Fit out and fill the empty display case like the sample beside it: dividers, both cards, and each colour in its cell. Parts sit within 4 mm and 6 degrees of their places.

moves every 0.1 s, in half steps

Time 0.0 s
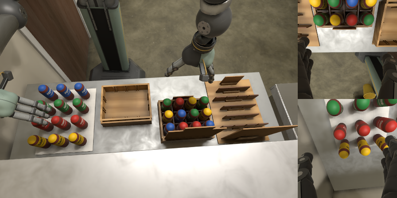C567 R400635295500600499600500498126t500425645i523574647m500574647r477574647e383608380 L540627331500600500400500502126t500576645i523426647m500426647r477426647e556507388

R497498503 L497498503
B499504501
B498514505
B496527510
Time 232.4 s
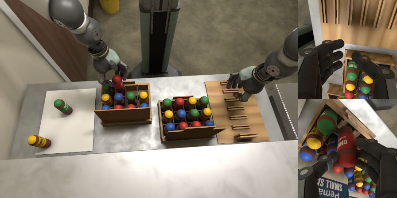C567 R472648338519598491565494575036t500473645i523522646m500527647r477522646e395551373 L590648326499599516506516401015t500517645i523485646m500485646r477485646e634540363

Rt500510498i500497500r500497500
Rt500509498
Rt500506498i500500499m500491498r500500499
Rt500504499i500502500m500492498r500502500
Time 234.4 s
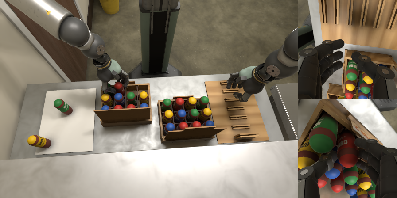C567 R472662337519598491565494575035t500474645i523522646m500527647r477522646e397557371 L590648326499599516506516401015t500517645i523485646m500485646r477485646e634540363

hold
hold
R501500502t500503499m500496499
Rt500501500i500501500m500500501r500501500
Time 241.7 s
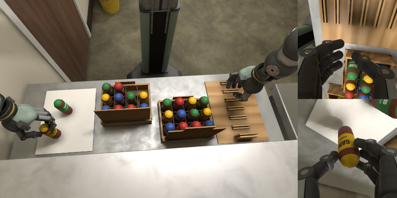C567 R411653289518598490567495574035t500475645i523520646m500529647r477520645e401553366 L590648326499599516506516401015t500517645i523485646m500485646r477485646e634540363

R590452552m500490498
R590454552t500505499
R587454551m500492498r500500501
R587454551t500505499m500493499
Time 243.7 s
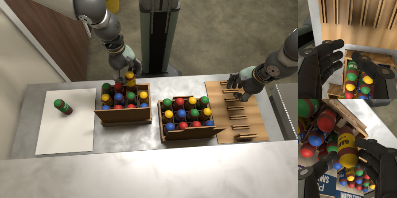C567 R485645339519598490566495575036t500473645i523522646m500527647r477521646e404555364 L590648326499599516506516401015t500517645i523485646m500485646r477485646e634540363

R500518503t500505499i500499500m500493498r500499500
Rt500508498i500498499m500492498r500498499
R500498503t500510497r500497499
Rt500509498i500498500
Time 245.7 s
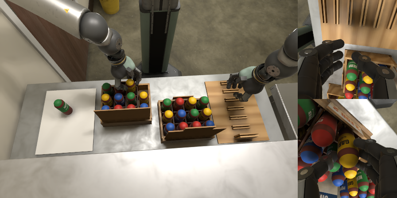C567 R485659338518598491566495575035t500474645i523520646m500527647r477520645e405562364 L590648326499599516506516401015t500517645i523485646m500485646r477485646e634540363

R500522503
R500512503
hold
hold
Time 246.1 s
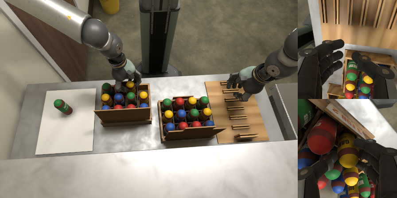C567 R485663338518598491566495575035t500474645i523520646m500527647r477520645e405564364 L590648326499599516506516401015t500517645i523485646m500485646r477485646e634540363

Rt500506499
R500500503t500503499m500496499
Rt500499500m500500501
Ri500501500m500501500r500501500
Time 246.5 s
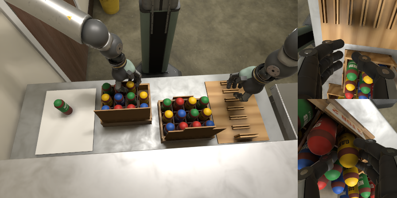C567 R485663338518598491566495575037t500474645i523520646m500528647r477520645e405564364 L590648326499599516506516401015t500517645i523485646m500485646r477485646e634540363

Rt500499500
Rt500499500i500502500m500501499r500502500
R501496502t500498500i500503500m500502500r500503500
R501482502t500494500i500507500m500505500r500507500
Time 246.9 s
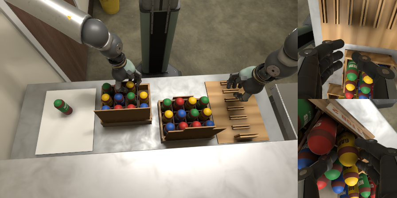C567 R485662338518598491566495575040t500472645i523522646m500530647r477522645e405564364 L590648326499599516506516401015t500517645i523485646m500485646r477485646e634540363

R498466501t500494500i500510501m500505500r500509501
R489458499m500503500r500508501
R479456497m500501500
R460458490i500503500m500499500e473468521
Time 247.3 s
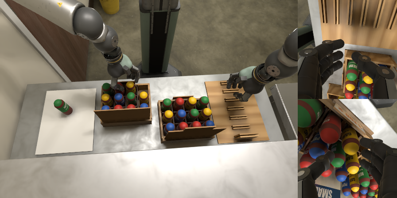C567 R481653337518598491566495575049t500467645i523531647m500533647r477531646e403560366 L590648326499599516506516401015t500517645i523485646m500485646r477485646e634540363

R439464484e465468533
R419468477r500501500e458472547
R407474475m500499500e457474554
R401482475e459480557
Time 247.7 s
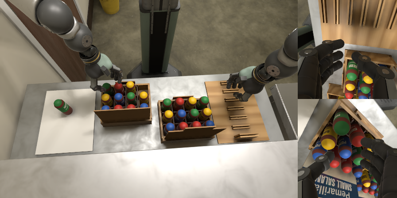C567 R463647332518598491566495575048t500467645i523532647m500533647r477531646e393553376 L590648326499599516506516401015t500517645i523485646m500485646r477485646e634540363

R400488473e465486554
R401500475e474488544
R400508473e481490536
R400510473497500500500e485492529
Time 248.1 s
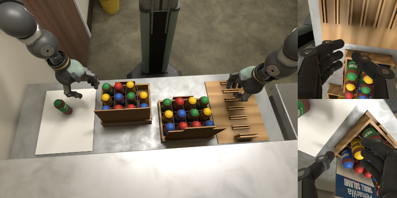C567 R441648325519598491566495575048t500467645i523532647m500532647r477532646e387550387 L590648326499599516506516401015t500517645i523485646m500485646r477485646e634540363

R400510476
R405508476
R412504478
R425500481
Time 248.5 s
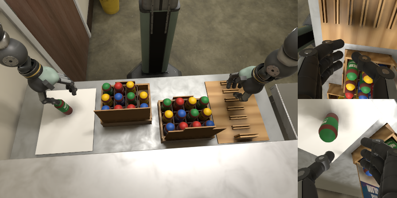C567 R420650319519598490566495575048t500467645i523532647m500532647r477532646e385549392 L590648326499599516506516401015t500517645i523485646m500485646r477485646e634540363

R442500485
R461502489
R475504493
R487502498
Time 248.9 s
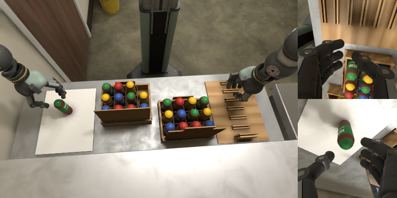C567 R412651317519598490566495575048t500467645i523532647m500532647r477532646e385550391 L590648326499599516506516401015t500517645i523485646m500485646r477485646e634540363

hold
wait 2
R503498503
hold
R505498503
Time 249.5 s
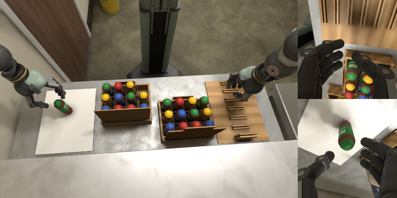C567 R412651317519598490566495575048t500467645i523532647m500532647r477532646e385550391 L590648326499599516506516401015t500517645i523485646m500485646r477485646e634540363

hold
hold
hold
R501514502500498500500
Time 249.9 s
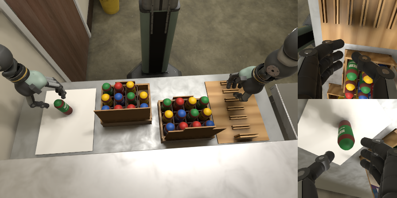C567 R412651317519598490566495575048t500467645i523532647m500532647r477532646e385550391 L590648326499599516506516401015t500517645i523485646m500485646r477485646e634540363

R501532502
R501540502502500499500
R501536502
R503530503
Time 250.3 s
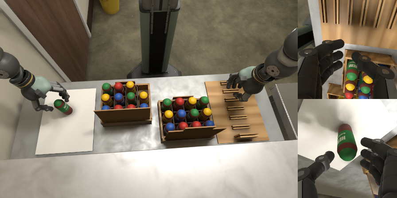C567 R412660317520598491565494575048t500467645i523532647m500532647r477532646e386552388 L590648326499599516506516401015t500517645i523485646m500485646r477485646e634540363

R501522504
R503512503
R503502503
hold
hold
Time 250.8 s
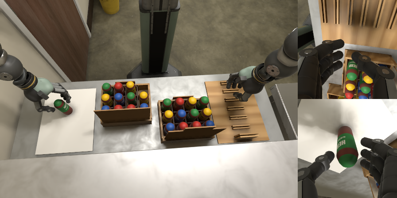C567 R412662317520598491566494575048t500467645i523532647m500532647r477532646e387554388 L590648326499599516506516401015t500517645i523485646m500485646r477485646e634540363

hold
hold
R501496502
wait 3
R501498502t500504500i500497500m500496500r500497500
Rt500505500i500495500m500494500r500495500
Rt500505500
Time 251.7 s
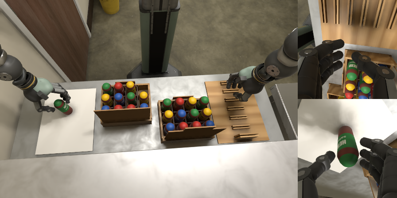C567 R412662317520598490566494575043t500469645i523530647m500530647r477530646e387554388 L590648326499599516506516401015t500517645i523485646m500485646r477485646e634540363

Rt500505500i500495500m500494500r500495500
Rt500505500i500495500m500495500r500495500
Rt500503499i500499500m500498499r500499500
Rt500508497i500498499m500495498r500498499
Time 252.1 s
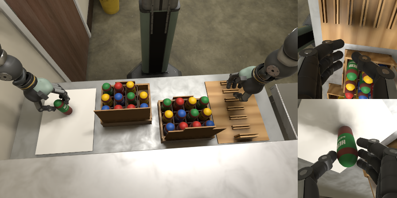C567 R412662317520598491566494575037t500472645i523525647m500527647r477524646e387554388 L590648326499599516506516401015t500517645i523485646m500485646r477485646e634540363

Rt500514495i500495498m500492497r500496498
Rt500515495i500494498m500490497r500494498
R503498503i500494499m500488497r500494499
Rt500512497m500485497
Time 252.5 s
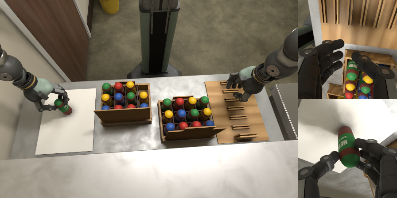C567 R412662317520598491566494575034t500477643i523519645m500529647r477519645e387554388 L590648326499599516506516401015t500517645i523485646m500485646r477485646e634540363

R503496503m500483496r500497500
R508486503
R517476504t500509498m500487498r500499500
R530466503t500508498i500501500m500488498
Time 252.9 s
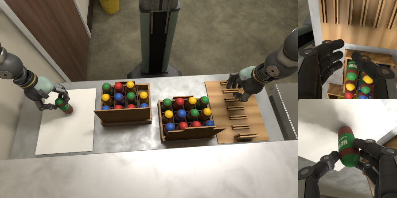C567 R414659317519598490566494575034t500477644i523518645m500529647r477519645e386553388 L590648326499599516506516401015t500517645i523485646m500485646r477485646e634540363

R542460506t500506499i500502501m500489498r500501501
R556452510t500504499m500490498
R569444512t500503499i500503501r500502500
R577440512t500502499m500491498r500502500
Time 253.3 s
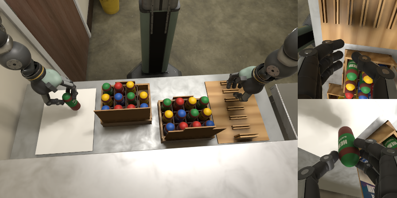C567 R427649319519598490566495575035t500476645i523520646m500529647r477520646e386551389 L590648326499599516506516401015t500517645i523485646m500485646r477485646e634540363

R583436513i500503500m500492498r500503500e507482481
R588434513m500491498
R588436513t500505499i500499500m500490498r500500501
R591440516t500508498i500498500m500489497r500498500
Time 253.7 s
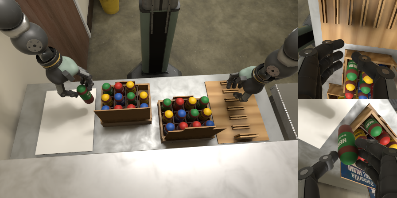C567 R445635321519598490566495575030t500476644i523522646m500524646r477522646e387547386 L590648326499599516506516401015t500517645i523485646m500485646r477485646e633540363

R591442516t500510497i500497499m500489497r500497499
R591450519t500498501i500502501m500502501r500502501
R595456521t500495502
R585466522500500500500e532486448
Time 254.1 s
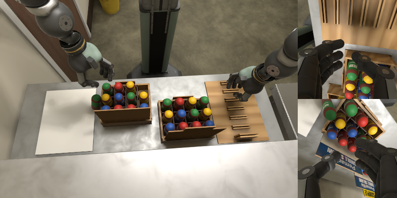C567 R465625325519598490566495575026t500478644i523522646m500522646r477523647e392546377 L590648326499599516506516401015t500517645i523485646m500485646r477485646e633540363

R547484515r500501500
hold
hold
R497500503
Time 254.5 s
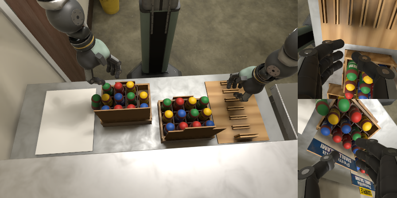C567 R469624326519598490566495575029t500476645i523523647m500523647r477523647e395544373 L590648326499599516506516401015t500517645i523485646m500485646r477485646e634540363

R494500502t500496500i500503500m500503500r500503500
R483502502t500493500i500506500m500507500r500506500
R467506502t500491500i500509500m500509500r500509500
R453512501
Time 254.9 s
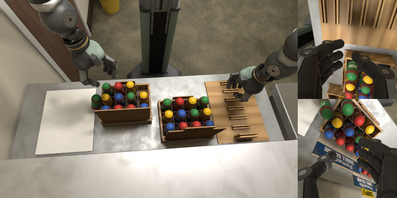C567 R464625326519598490566495575042t500470645i523530647m500530647r477530647e393544376 L590648326499599516506516401015t500517645i523485646m500485646r477485646e634541363

R438516501i500504500r500504500
R423520500
R412524500
R405524500
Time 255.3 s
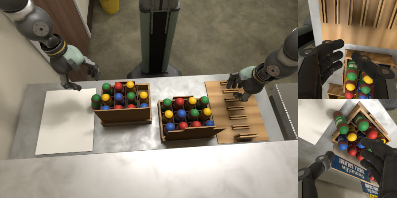C567 R446630326519598490566494575048t500467645i523532647m500532647r477532647e387546386 L590648326499599516506516401015t500517645i523485646m500485646r477485646e634541363

R402524500
R401524499
R404522499
R412522500
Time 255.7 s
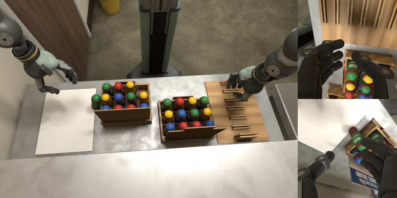C567 R425636325520598490566494575048t500467645i523532647m500532647r477532647e383547396 L590648326499599516506516401015t500517645i523485646m500485646r477485646e634541363

R422518499
R436516500
R455512500
R469510501
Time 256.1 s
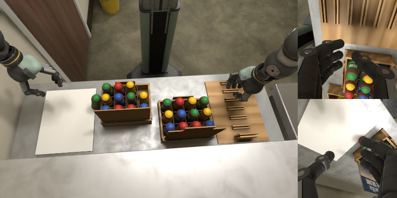C567 R412640324520598490566494575048t500467645i523532647m500532647r477532647e382547400 L590648326499599516506516401015t500517645i523485646m500485646r477485646e634541363

R483508502
hold
hold
R503496503
hold
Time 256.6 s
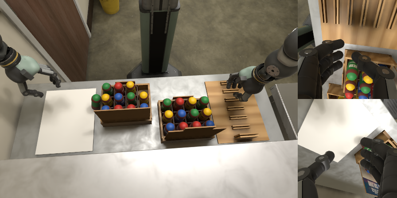C567 R410641324519598490566495575048t500467645i523532647m500532647r477532647e381547400 L590648326499599516506516401015t500517645i523485646m500485646r477485646e634541363

R508498501
R520502501
R535504501
R551508501
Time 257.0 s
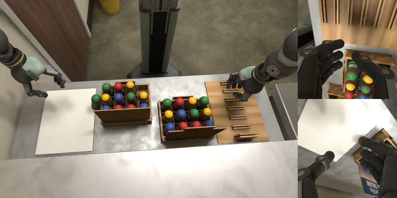C567 R415642324519598490566495575048t500467645i523532647m500532647r477532647e382548399 L590648326499599516506516401015t500517645i523485646m500485646r477485646e634541363

R567510500e508500469
R578514501
R585512500
R584512502
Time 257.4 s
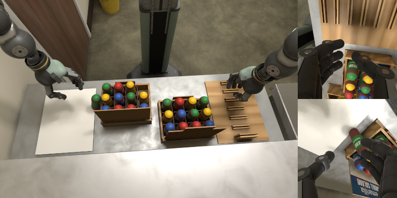C567 R432645324519598490566495575048t500467645i523532647m500532647r477532647e384548393 L590648326499599516506516401015t500517645i523485646m500485646r477485646e634541363

R577510500
R567508500
R552506502
R534506502
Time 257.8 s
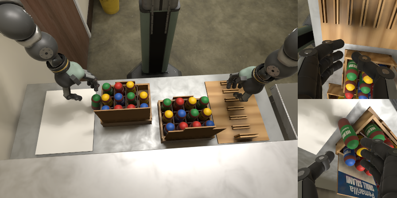C567 R445647323519598490566495575048t500467645i523532647m500532647r477532647e387550385 L590648326499599516506516401015t500517645i523485646m500485646r477485646e634541363

R520506501
R507502502
hold
hold
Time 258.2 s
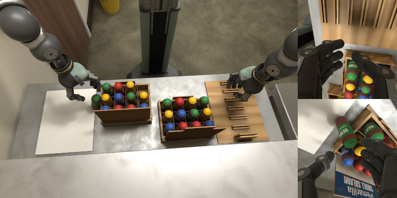C567 R446648323519598490566495575048t500467645i523532647m500532647r477532647e388551384 L590648326499599516506516401015t500517645i523485646m500485646r477485646e634541363

hold
R503494503501486502500
R503492503504470505500
R504494499505462503500
